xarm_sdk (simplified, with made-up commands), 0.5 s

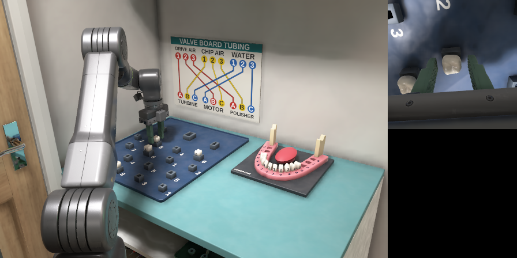R 638 340 37, 0 0 -100, 100 -3 0, 43. Base. Camera -256 -512 595, 73 55 -40, 59 -81 -4
arm.set_servo_cartesian([637.6, 340.0, 36.5, -180.0, 0.3, 88.1])
arm.set_gripper_position(336)
base.move(0.0, 0.0, 0.0)

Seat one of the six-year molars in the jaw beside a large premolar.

arm.set_servo_cartesian([637.2, 340.1, 40.6, -179.9, 0.3, 88.1])
arm.set_gripper_position(0)
base.move(0.1, 0.0, 0.0)
